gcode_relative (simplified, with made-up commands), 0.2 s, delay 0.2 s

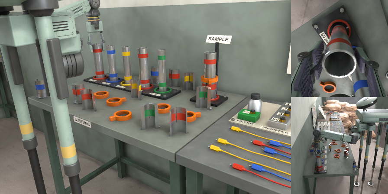R 681 370 175, 0 -1 -100, 86 -50 1, 57. Base. Camera -286 -824 412, 71 62 -34, 64 -76 -5

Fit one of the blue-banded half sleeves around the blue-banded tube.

G91 G1 X-0.8 Y0.2 Z5.3 A0.0 B0.0 C0.0 S62.7
